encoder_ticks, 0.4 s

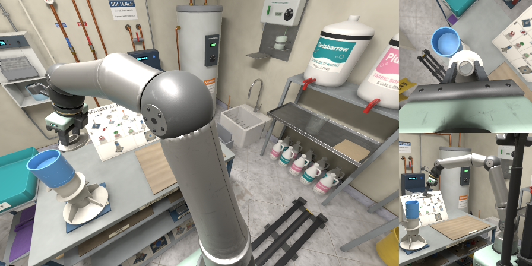R joints -4 18 21 85 9 56 147, 572 257 381, 26 36 -90, 80 -60 -1, 41. Torso joints 535. Base. Camera 4 105 736, 64 -41 -65, -54 -84 0
1998,2248,2285,3018,2146,2682,3717,41,535,0,0,2048

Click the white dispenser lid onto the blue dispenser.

1900,2306,2290,2934,2091,2705,3789,31,535,0,0,2048
